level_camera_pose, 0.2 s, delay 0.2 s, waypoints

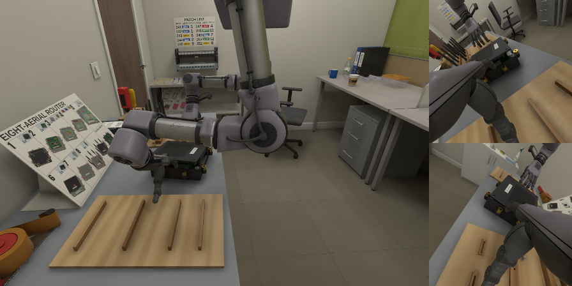R -99 456 962, 8 100 -1, -17 0 -98, 96, tips 16 -38 107, 29 132 104, 5 144 97, -19 133 102, -45 125 81. L -170 447 563, 9 100 -2, -12 -1 -99, 96, tips 15 37 107, 29 -132 104, 5 -146 97, -19 -133 101, -45 -125 82. Base. Camera 1366, -2 47 88, 100 3 0
R475614491508600499483500402096t500500500i500500500m500500500r500500500l500500500 L458612391509600498488499401096t500500500i500500500m500500500r500500500l500500500 B500500500

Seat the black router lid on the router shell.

R475613491508600499482500402096i500501500m500490508r500501500 L443596388507600501518500402096m500513508
